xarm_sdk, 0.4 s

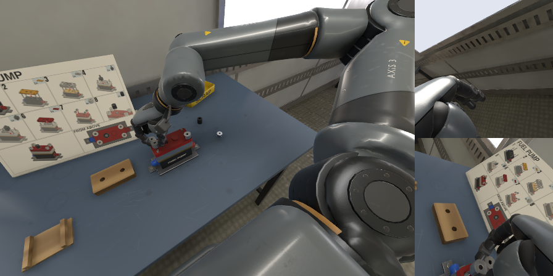R 434 -65 956, 0 0 -100, 77 64 0, 5, tips 16 32 123, 25 63 124, 6 45 63, -14 42 56. L 313 566 1011, 0 1 -100, -70 -71 -1, 96, tips 17 13 122, 29 -106 123, 6 -107 125, -18 -107 121. Base. Camera 117 -41 1285, 57 -35 -74, -52 -85 0
right.set_servo_cartesian([434.0, -64.7, 956.3, -179.8, 0.0, 129.8])
right.set_gripper_position(47)
right.move_thumb(16.1, 32.0, 123.2)
right.move_index(24.9, 62.5, 124.5)
right.move_middle(5.6, 44.9, 63.0)
right.move_ring(-13.5, 42.4, 56.3)
left.set_servo_cartesian([312.5, 566.4, 1010.6, -179.5, 0.3, -44.5])
left.set_gripper_position(850)
left.move_thumb(16.9, 12.7, 121.9)
left.move_index(29.1, -106.0, 123.5)
left.move_middle(5.6, -106.9, 124.6)
left.move_ring(-18.0, -107.0, 121.0)
base.move(0.0, 0.0, 0.0)

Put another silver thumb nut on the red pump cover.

right.set_servo_cartesian([431.0, -63.4, 955.5, -180.3, -0.2, 129.7])
right.set_gripper_position(0)
right.move_thumb(20.8, 50.2, 117.1)
right.move_index(24.0, 44.6, 117.7)
right.move_middle(5.6, 44.9, 62.9)
right.move_ring(-13.4, 42.5, 56.2)
left.set_servo_cartesian([312.4, 566.3, 1010.7, -179.5, 0.3, -44.5])
